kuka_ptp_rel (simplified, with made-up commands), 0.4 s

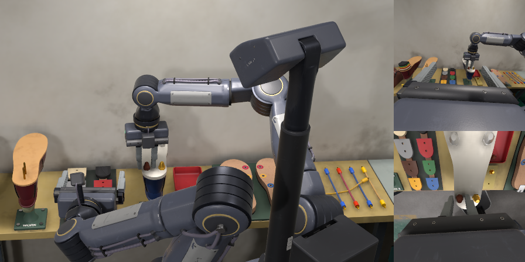R joints 5 55 54 73 -56 88 -103, 531 -46 184, 0 1 -100, -43 -90 -1, 27. L joints 40 -31 -6 139 76 73 59, 321 224 373, 81 -59 -7, -59 -81 2, 110. Torso joints 511. Base. Camera -707 751 1207, 67 -52 -53, -60 -80 4

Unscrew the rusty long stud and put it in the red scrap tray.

R: PTP_REL {A1 -3.43, A2 -2.72, A3 -7.63, A4 -0.28, A5 5.28, A6 -2.98, A7 45.23}
L: PTP_REL {A1 0.00, A2 -0.12, A3 0.09, A4 -0.13, A5 -0.02, A6 0.00, A7 0.27}
SET_torso({t1 -1.0})
